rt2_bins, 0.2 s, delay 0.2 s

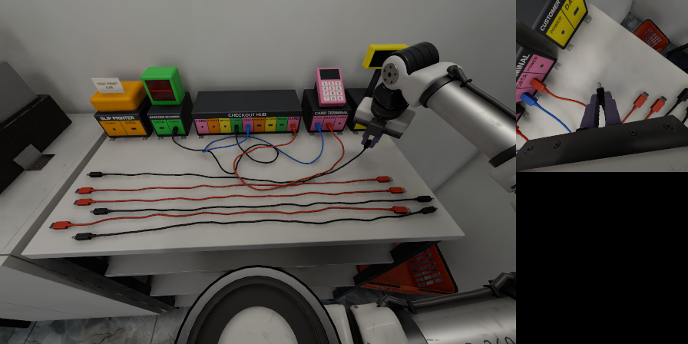R 672 -311 76, 23 -18 -96, -62 -78 0, 11. Base. Head 0 49. Camera 248 0 429, 66 0 -75, 0 -100 0

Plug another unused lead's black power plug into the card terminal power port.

0 139 132 127 126 129 157 255 128 128 128 128 128
